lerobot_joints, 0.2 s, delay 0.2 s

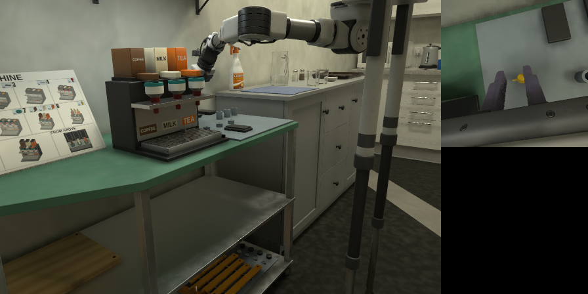R joints -67 97 96 105 110 56 -47, 844 124 957, 57 -1 -82, 0 -100 1, 26. Torso joints 667. Base. Camera -131 1164 1103, 60 -75 -27, -79 -62 -3
{"j1.pos": -67.1, "j2.pos": 96.6, "j3.pos": 96.1, "j4.pos": 105.4, "j5.pos": 109.7, "j6.pos": 55.9, "j7.pos": -47.2, "grip.pos": 24, "t1.pos": 667.3, "forward.pos": 0.0, "left.pos": 0.0, "turn_left.pos": 0.0}

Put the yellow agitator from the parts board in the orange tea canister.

{"j1.pos": -65.9, "j2.pos": 95.8, "j3.pos": 97.1, "j4.pos": 104.4, "j5.pos": 110.3, "j6.pos": 55.9, "j7.pos": -47.3, "grip.pos": 24, "t1.pos": 667.3, "forward.pos": -0.1, "left.pos": 0.0, "turn_left.pos": 0.0}
